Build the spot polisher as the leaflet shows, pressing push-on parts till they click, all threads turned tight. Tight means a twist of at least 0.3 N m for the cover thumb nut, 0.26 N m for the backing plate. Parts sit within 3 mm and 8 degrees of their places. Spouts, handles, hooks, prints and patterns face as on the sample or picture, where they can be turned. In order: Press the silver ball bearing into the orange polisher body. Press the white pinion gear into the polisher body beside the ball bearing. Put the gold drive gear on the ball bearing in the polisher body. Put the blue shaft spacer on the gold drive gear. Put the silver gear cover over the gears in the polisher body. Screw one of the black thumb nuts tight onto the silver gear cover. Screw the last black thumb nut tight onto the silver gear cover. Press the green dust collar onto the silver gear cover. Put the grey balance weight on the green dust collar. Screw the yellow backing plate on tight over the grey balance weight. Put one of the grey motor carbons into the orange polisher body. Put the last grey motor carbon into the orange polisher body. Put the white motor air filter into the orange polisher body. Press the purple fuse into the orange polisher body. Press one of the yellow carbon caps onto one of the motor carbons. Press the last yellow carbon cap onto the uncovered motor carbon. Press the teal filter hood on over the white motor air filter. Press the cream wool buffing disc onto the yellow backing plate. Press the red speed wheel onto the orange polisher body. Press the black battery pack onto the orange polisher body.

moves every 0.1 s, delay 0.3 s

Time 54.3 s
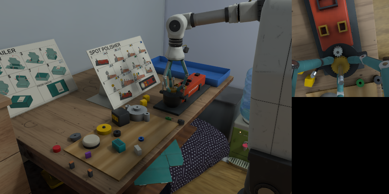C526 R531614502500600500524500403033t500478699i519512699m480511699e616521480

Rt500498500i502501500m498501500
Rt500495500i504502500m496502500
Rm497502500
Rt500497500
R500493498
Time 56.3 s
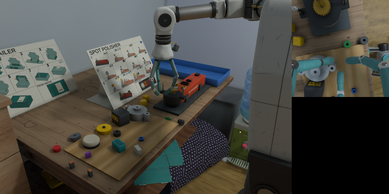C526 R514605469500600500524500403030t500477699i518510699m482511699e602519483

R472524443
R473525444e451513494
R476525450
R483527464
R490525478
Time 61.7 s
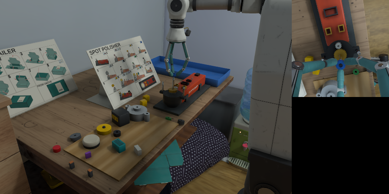C526 R532594503500600499523500403017t500486700i513508700m487508700e618517479

R499501498
R499504498i493496497m507496497
R499505498
R500504498
R500502498m507496498
R501502498
hold
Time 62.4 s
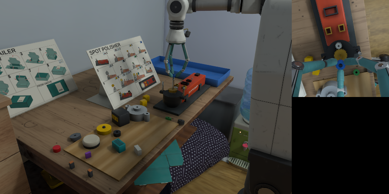C526 R531596503500600500523500403017t500486700i513508699m487508699e617517479

hold
hold
hold
hold
hold
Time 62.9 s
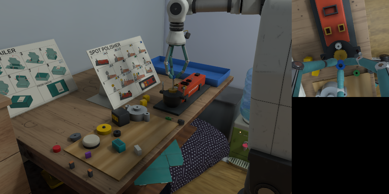C526 R531597502500600500523500403017t500486700i512508699m487508699e617517479

R500498498
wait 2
R500506498
R500514498
R500523498
R500526499
R500525498t500505498i494497498m505496498
R500521498t500504498i495498498
R500515498t500504499
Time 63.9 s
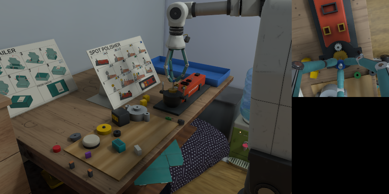C526 R531604502500600500523500403017t500486700i513508699m487508699e617519479

R501509499t500503499i496498499m504498499
R500505499t500501500i499499500m501499500
Rt500499500i501500500m499500500
Ri501501500m499501500
Rt500498500i501501500m498501500
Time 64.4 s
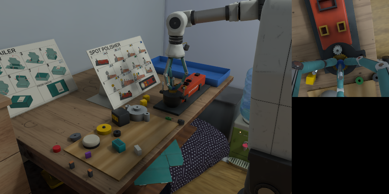C526 R531611502500600500523500403017t500485699i513508699m487508700e616521480

Rt500498500i502501500m497502500
Rt500496500i504503500m495503500
Rt500496500i505503500m495503500
Ri505503501m496503501
R501494498i502501500m499500500
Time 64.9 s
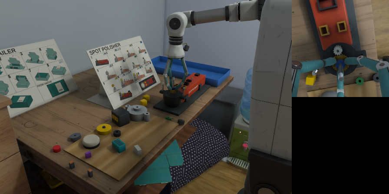C526 R531611502500600500523500403024t500481700i516509699m484509699e616521480

R501480498i499499500
R499463498500499500500m501499500
R497448497500496500500
R489450492500489500500t500495500i504502500m496502500
R474472482500477500500t500492500i507504500m494504500e481491505
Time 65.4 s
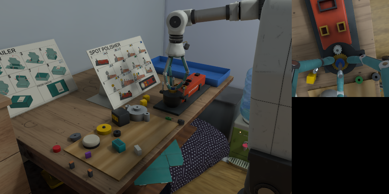C526 R531608502500600500523500403031t500479700i519511699m481511699e616520480

R461496473500467499500
R456513471500461499500m497502500
R458519472500459500500
R462520474500459500500
R463519474500459501500
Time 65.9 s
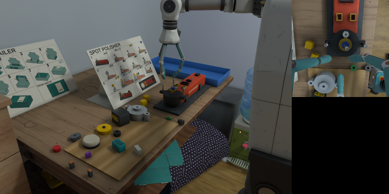C526 R522595496500600500550500414045t500471700i525514699m476514700e611516481

R463519474500459501500
R462520474500459501500e462507501
R459523472500459501500
R461525474501463501500
R470528479501472500500
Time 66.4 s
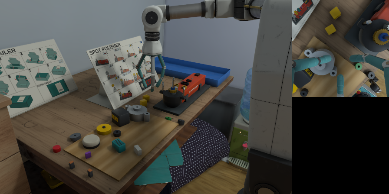C526 R504604485500600500592499460046t500471700i525515699m475515700e594519483

R483525487500482500500
R493516493
R498506497500497501500
hold
hold
